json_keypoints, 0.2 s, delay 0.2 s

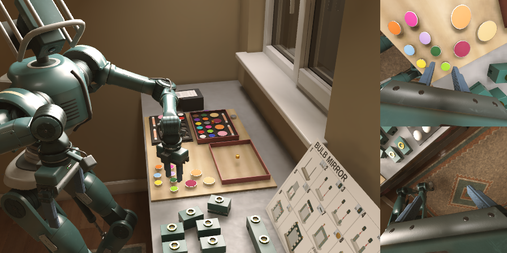R 321 -451 319, 0 0 -100, 0 -100 0, 110. L 430 32 67, 0 1 -100, 90 -44 -1, 42. Base. Camera 754 -1053 878, -20 86 -48, 98 21 -3
{"right": {"points": [321.5, -451.3, 439.0, 321.4, -386.4, 319.0, 321.5, -516.4, 319.0]}, "left": {"points": [430.0, 30.6, 187.5, 457.7, 18.6, 67.3, 402.2, 45.5, 67.6]}, "base": [0.0, 0.0, 0.000]}

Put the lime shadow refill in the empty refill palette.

{"right": {"points": [321.4, -451.2, 439.2, 321.4, -386.2, 319.2, 321.5, -516.2, 319.2]}, "left": {"points": [432.7, 16.8, 178.5, 460.6, 4.2, 58.5, 405.2, 31.2, 58.6]}, "base": [-0.1, 0.1, 0.000]}
